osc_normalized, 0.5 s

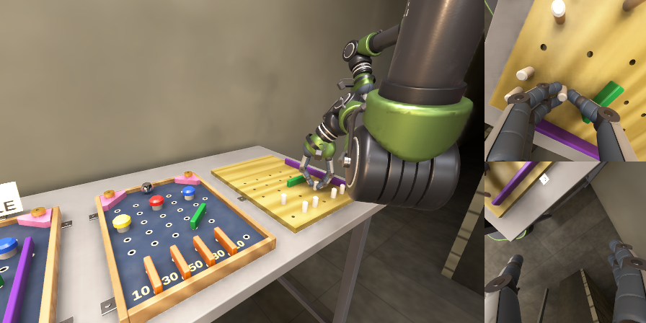R 685 -52 185, 0 0 -100, 100 0 0, 126, tips 0 -75 146, 12 74 147, -12 74 147. L 487 155 24, 0 0 -100, 46 89 -1, 5, tips 0 10 146, 12 -13 147, -12 -10 147. Base. Camera -129 412 336, 93 -5 -36, -5 -100 0

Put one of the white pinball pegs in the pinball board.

[0.000, 0.000, 0.000, 0.000, 0.000, 0.000, -1.00, 0.000, 0.000, 0.000, 0.000, 0.000, 0.000, 0.000, 0.000, 0.000, -0.046, 0.156, 0.333, -0.001, -0.001, 0.013, 1.00, 0.000, -0.023, -0.015, 0.000, 0.013, -0.006, 0.000, 0.010, -0.009, 0.000, 0.000, 0.000]
